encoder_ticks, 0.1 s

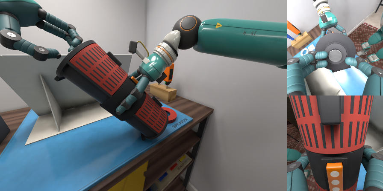R joints 63 46 -49 99 -83 62 -127, 462 2 960, -1 72 -69, 100 1 -1, 104, tips 0 -61 146, 12 60 147, -12 60 147. L joints 104 74 -94 101 146 -52 6, 465 108 1075, -1 -70 -71, -93 27 -25, 38, tips 0 31 127, 12 -24 129, -12 -25 128. Torso joints 483. Base. Head -9 23. Camera 200 -15 1075, 91 -15 -39, -16 -99 0
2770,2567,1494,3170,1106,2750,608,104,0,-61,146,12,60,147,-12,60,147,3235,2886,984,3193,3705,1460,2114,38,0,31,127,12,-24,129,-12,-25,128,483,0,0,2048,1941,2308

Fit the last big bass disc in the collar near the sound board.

2770,2569,1493,3170,1108,2751,609,89,0,-25,145,12,27,147,-12,28,147,3235,2896,989,3187,3709,1443,2110,43,0,32,128,12,-29,130,-12,-29,130,483,0,0,2048,1941,2308
